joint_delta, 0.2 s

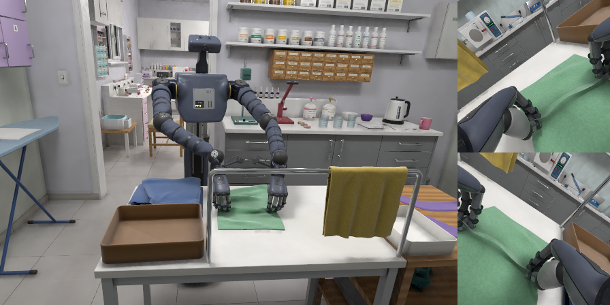R joints 69 7 -97 52 39 -48 81, 704 -17 25, 6 13 -99, 99 -16 4, 0, tips 17 37 125, 22 52 126, 5 53 125, -13 47 122, -28 49 109. L joints 65 15 -77 32 84 -34 -6, 751 156 25, 0 -14 -99, -95 30 -4, 0, tips 15 -34 125, 21 -50 125, 5 -49 124, -13 -47 122, -27 -49 109. Torso joints 740. Base. Camera 1730 -333 614, -91 28 -31, 28 96 4

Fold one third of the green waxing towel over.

R517514508538494472505499t502532485i497481491m500491496r500500500l500501500 L515534484570464493566499t504467485i498519491m500507496r500500500l500499500 B500500500
